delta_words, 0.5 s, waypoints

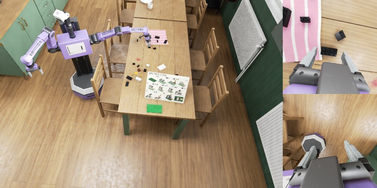R -994 1472 1175, 0 100 0, -94 0 -35, 94. L 172 1623 1850, 34 94 -3, -9 0 -100, 83. Base. Camera 2431, 3 84 55, 100 -4 0

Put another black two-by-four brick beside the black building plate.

R right 0 L right 1 down 21 away 1 tipaway 0 close 2 B500500500
